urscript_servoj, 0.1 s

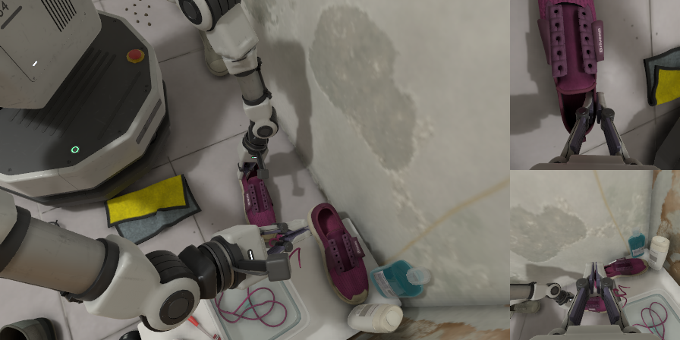R joints 136 18 97 91 -41 65, 699 -223 462, 63 65 -43, 53 -76 -37, 2. L joints 95 -21 72 45 -31 -80, 541 2 61, -12 -31 -94, -85 -46 26, 4. Torso joints 30. Camera 648 -360 947, -8 40 -91, 95 32 5
servoj([2.3818, 0.3181, 1.6920, 1.5811, -0.7154, 1.1391]) # right
rq_move(249) # right
servoj([1.6631, -0.3628, 1.2566, 0.7885, -0.5398, -1.3959]) # left
rq_move(245) # left
set_torso([0.030])

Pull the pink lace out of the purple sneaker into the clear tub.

servoj([2.4026, 0.3269, 1.6784, 1.5567, -0.7132, 1.1674]) # right
rq_move(254) # right
servoj([1.6582, -0.3599, 1.2548, 0.7934, -0.5396, -1.4016]) # left
rq_move(254) # left
